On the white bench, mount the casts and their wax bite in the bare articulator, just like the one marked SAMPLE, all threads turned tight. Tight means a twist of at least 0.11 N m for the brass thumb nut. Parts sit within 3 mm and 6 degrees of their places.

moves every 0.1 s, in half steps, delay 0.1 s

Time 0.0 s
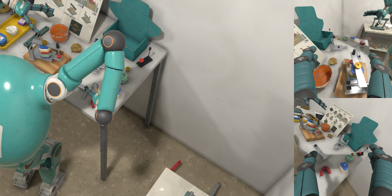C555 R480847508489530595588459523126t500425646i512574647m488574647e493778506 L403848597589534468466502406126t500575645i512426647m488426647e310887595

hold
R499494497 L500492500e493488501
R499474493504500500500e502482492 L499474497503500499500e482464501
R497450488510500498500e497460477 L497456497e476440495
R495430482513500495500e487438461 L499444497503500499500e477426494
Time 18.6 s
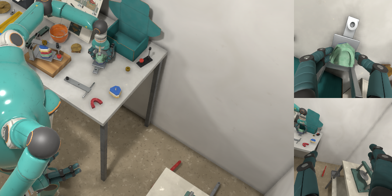C555 R456818396573508568561449440126t500425646i512574647m488574647e448751380 L474894583500600500400500506056t500538645i512467646m488462646e404832608

L500478500t500507500i500490500m500494500
Lt500502500i500497500m500499500
Lt500499500m500501500
hold
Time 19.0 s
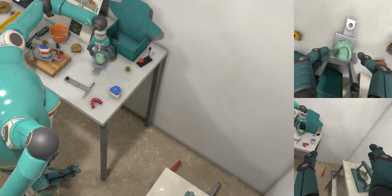C555 R456818396573508568562449440126t500425646i512574647m488574647e448751380 L474890583500600500400500506073t500546645i512456647m488455647e404831608

L498498495500498500500t500502500i500497500m500498500
L495488469496486500500
L489480438489472499500
L488480411486460498500
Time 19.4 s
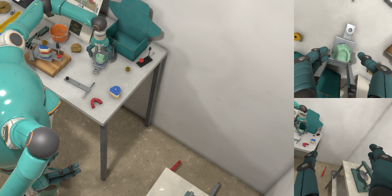C555 R456818396573508568561449440126t500425646i512574647m488574647e448751380 L472888576500600496400500495076t500547645i512454647m488454647e404831608

L490484394482452496500t500501500
L494490385480450495500
L496498379483452494500
L501504379486464496500
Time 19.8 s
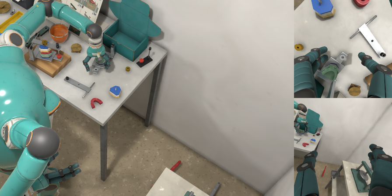C555 R456818396573508568561449440126t500425646i512574647m488574647e448751380 L471885551507599485408500461077t500548645i512453647m488454647e409835606

L503508378491478496500
L503514380495488497500
L504520385
L504522405
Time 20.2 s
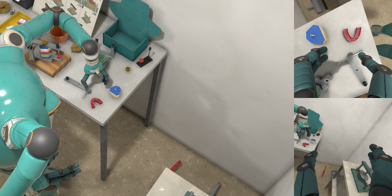C555 R456818396573508568561449440126t500425646i512574647m488574647e448751380 L471888526510598482413500451077t500548645i512453647m488454647e423843596

L502518428
L500510462
L501504489
hold
